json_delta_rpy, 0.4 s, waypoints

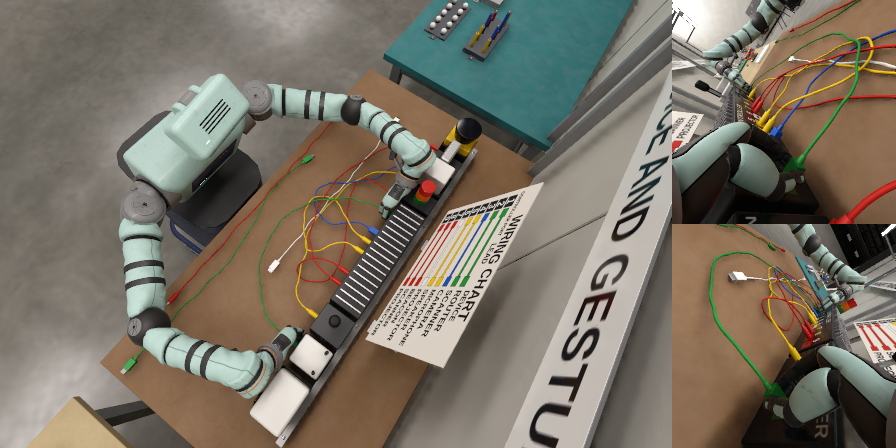R 666 -264 54, 19 3 -98, -1 100 3, 12, tips 16 28 104, 15 52 105, 3 52 106. L 671 204 55, 13 -5 -99, 6 100 -4, 11, tips 18 -29 104, 17 -53 106, 3 -52 105. Base. Camera 746 -273 1025, -17 33 -93, 82 58 6

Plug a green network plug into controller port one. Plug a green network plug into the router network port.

{"right": {"position": {"x": -2.5, "y": 0.2, "z": 7.8}, "rotation": {"roll": 0.0, "pitch": 0.2, "yaw": -1.0}, "grip": 0.21, "thumb": {"thumb_x": 0.4, "thumb_y": -2.9, "thumb_z": 0.4}, "index": {"index_x": 3.3, "index_y": 3.1, "index_z": 0.3}, "middle": {"middle_x": -0.2, "middle_y": 3.1, "middle_z": 0.3}}, "left": {"position": {"x": -2.4, "y": 1.0, "z": 7.6}, "rotation": {"roll": 0.1, "pitch": 0.2, "yaw": 1.5}, "grip": 0.21, "thumb": {"thumb_x": 0.2, "thumb_y": 2.9, "thumb_z": 0.4}, "index": {"index_x": 0.3, "index_y": -3.2, "index_z": 0.3}, "middle": {"middle_x": -0.2, "middle_y": -3.0, "middle_z": 0.3}}, "base": {"forward": 0.3, "left": 0.0, "turn_left": 0.0}}
